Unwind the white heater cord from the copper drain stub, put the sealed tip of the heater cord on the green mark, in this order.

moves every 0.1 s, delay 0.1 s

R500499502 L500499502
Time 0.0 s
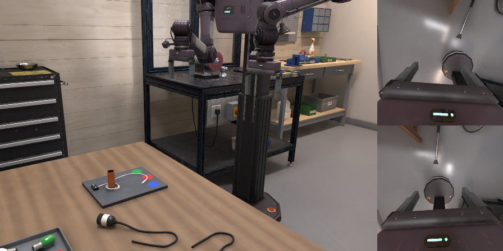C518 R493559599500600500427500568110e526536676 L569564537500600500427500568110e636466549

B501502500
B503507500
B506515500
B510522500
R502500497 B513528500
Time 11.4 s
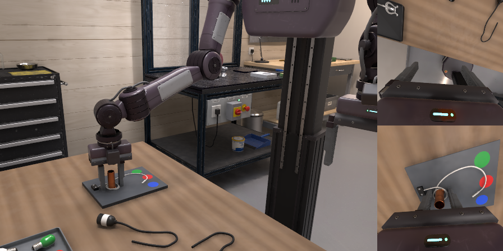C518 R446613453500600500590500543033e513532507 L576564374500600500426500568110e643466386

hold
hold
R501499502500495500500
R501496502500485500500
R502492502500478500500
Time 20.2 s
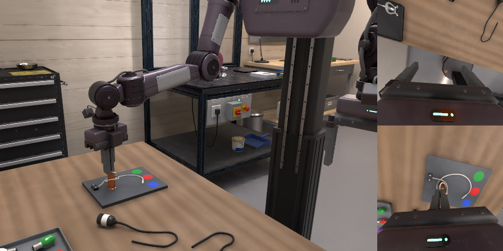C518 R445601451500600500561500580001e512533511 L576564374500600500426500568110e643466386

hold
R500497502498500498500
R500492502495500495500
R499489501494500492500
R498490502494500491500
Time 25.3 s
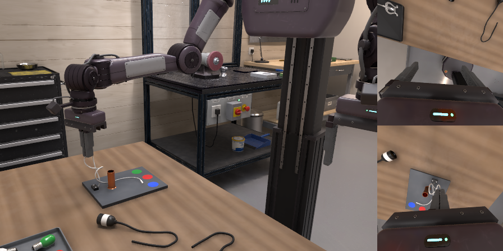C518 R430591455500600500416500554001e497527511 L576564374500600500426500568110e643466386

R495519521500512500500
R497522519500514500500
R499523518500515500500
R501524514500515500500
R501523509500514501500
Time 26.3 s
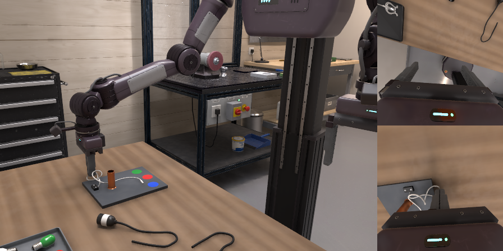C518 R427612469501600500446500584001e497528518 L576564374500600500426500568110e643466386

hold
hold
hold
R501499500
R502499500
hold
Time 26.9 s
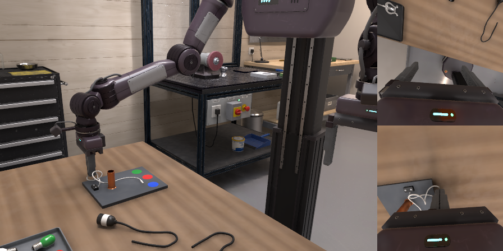C518 R427612469500600500446500584001e497528518 L576564374500600500426500568110e643466386

hold
hold
R500499501499500500519
hold
hold
hold
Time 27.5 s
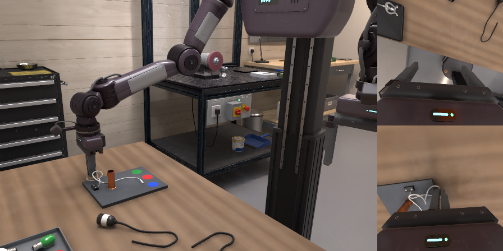C518 R427612469500600499446501584010e497529518 L576564374500600500426500568110e643466386

hold
hold
R501493502500502500500
R502481503500505500500
R508475505500513500500
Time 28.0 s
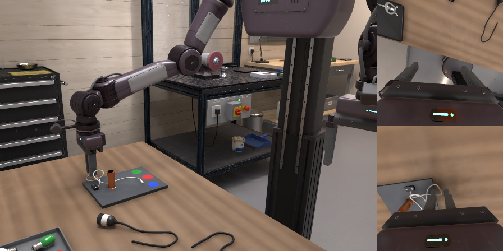C518 R427610469501600500448501585020e498529518 L576564374500600500426500568110e643466386

R518479506500523500500
R527487507500529500500
R531494507500532500500
R531498505501534500500
R530500503501534500500
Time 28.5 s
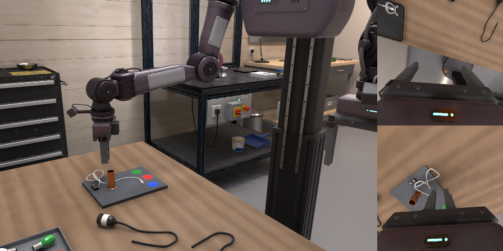C518 R439602472500600499495501600020e513535521 L576564374500600500426500568110e643466386

R529501499500533500500
R528503496500533500500
R528504491500534499500
R527505487500533500500
R526506484500531500500
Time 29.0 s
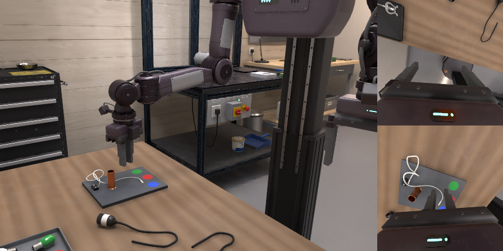C518 R455603469500600500557500582020e525538525 L576564374500600500426500568110e643466386

R524506484500529500500
R519506486500524500500
R514505490500518500500
R509502494499511500500
hold
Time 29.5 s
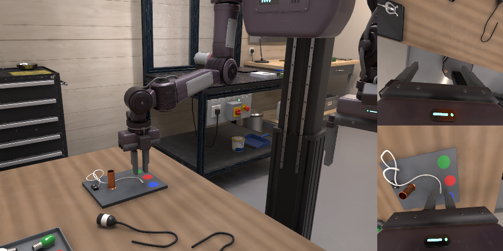C518 R466606461500600500588500547020e529538523 L576564374500600500426500568110e643466386

R501499501500501500500
hold
hold
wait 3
R499500502
hold
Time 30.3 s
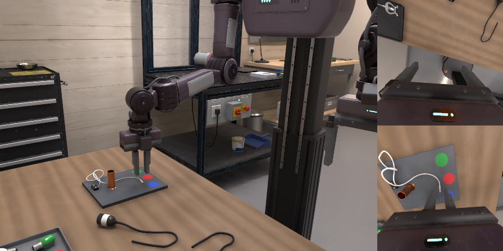C518 R466606461500600500589500546020e529538523 L576564374500600500426500568110e643466386

hold
hold
R501508501500502500504
R501517500500503500500
R500516500500502500500
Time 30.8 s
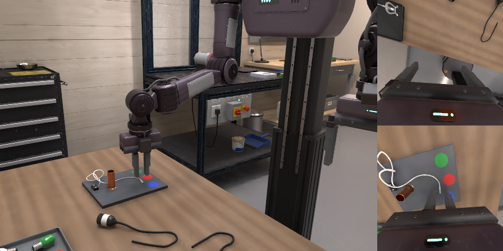C518 R466609461500600500589500545020e529538522 L576564374500600500426500568110e643466386

R500511501
R501506502499501500500
hold
R500500501500500500500
hold
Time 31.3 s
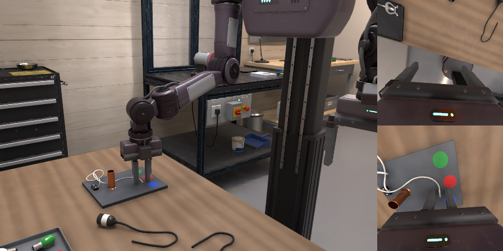C518 R466613461500600500590500543024e530538520 L576564374500600500426500568110e643466386

hold
hold
R500499502500500500476
hold
hold
R500500501
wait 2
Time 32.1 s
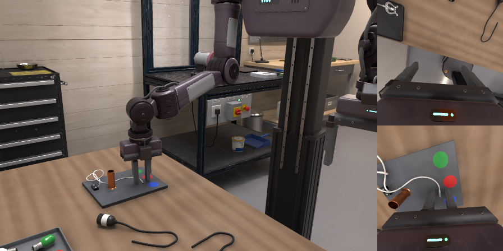C518 R466613461500600500590500543024e530538520 L576564374500600500426500568110e643466386

hold
hold
hold
hold
R500495504500496500500
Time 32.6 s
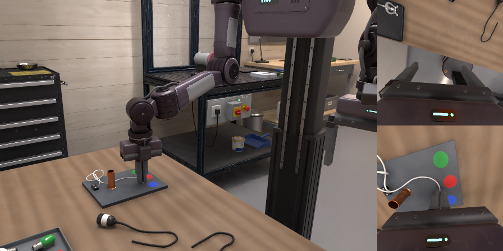C518 R466613461500600500590500543003e530538520 L576564374500600500426500568110e643466386

R498488507500489500500
R495487512500483500500
R494493517499479500500
R494498521500478500500
R493499521500477500500
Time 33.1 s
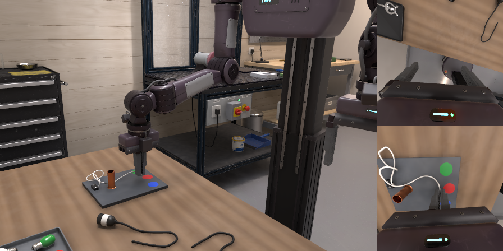C518 R464609466500600500574500567003e530538525 L576564374500600500426500568110e643466386

R492500521500477500500
R493500521500477500500
R493501521500477500500
R493503519500477500500
R495506514500481500500
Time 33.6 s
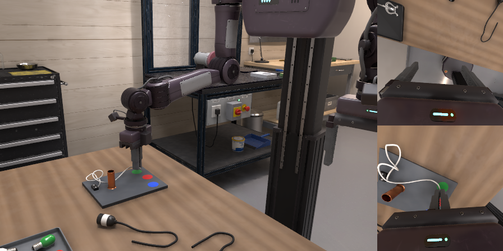C518 R460610477499600500538500593003e532539531 L576564374500600500426500568110e643466386

R498509507500488499500
R500508502500494499500
R501504500
R501501501499499501500
hold
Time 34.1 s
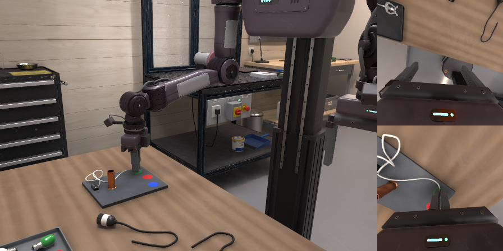C518 R459613480500600500521500598003e532539532 L576564374500600500426500568110e643466386

R500499502500500500500
hold
R500500501500500500527
R500500501
hold
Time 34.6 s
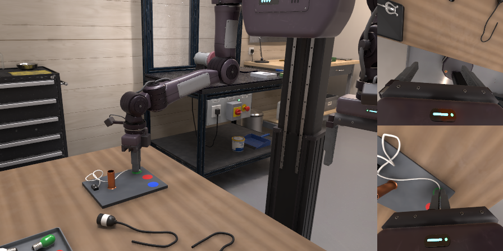C518 R459613480500600500521500598003e532539532 L576564374500600500426500568110e643466386

R500499501
hold
hold
hold
hold
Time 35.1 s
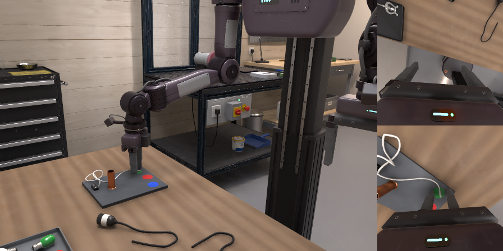C518 R459613480500600500521500598030e532539532 L576564374500600500426500568110e643466386

R500494501
R500483501
R500475501
R500470502
R500470502
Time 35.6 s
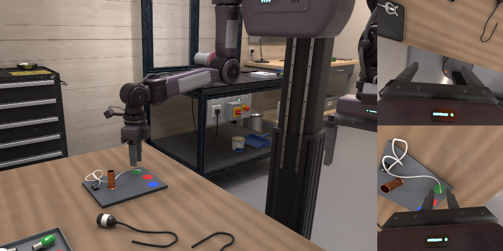C518 R459605480500600500521500598030e533539532 L576564374500600500426500568110e643466386

R500474501
R500479501
R500483501
R500488501
hold
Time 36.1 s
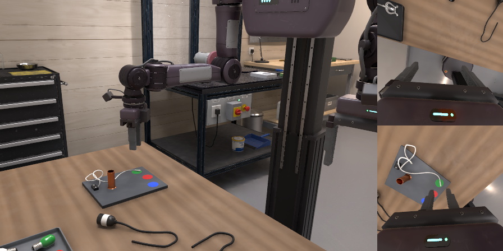C518 R459592480500600500521500598030e534539532 L576564374500600500426500568110e643466386

hold
hold
hold
hold
hold
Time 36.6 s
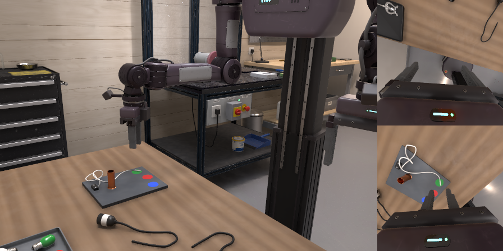C518 R459592480500600500521500598030e534539532 L576564374500600500426500568110e643466386

hold
hold
hold
hold
hold
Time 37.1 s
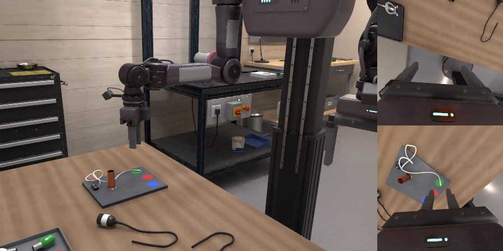C518 R459592480500600500521500598030e534539532 L576564374500600500426500568110e643466386

done
